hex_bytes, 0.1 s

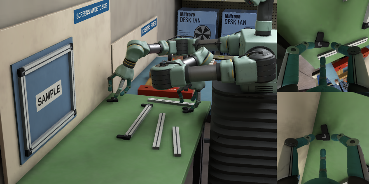R -110 684 2023, -40 92 3, 82 37 -44, 51, tips 0 -34 146, 29 17 146, -29 17 146. L 234 684 1886, -17 95 27, -98 -19 4, 51, tips 0 33 147, 29 -17 146, -29 -17 147. Base. Camera 1581, 0 32 95, 100 0 0

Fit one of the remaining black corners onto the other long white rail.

8048078427D08727EDB038007EC8078158048007EA80A80080D7F28408758967FFA3F800800800800800800800800800800800800
